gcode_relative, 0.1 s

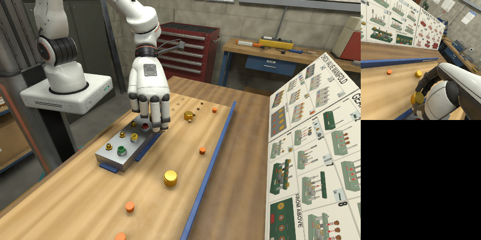R 568 -265 107, -1 -1 -100, 38 -93 0, 30, tips 22 41 176, 33 93 178, 9 92 178, -14 59 80, -31 59 73. Base. Camera 694 -722 454, -10 81 -58, 99 16 6

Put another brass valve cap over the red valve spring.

G91 G1 X-14.0 Y6.9 Z0.6 A-0.1 B-0.3 C5.0 S14.7
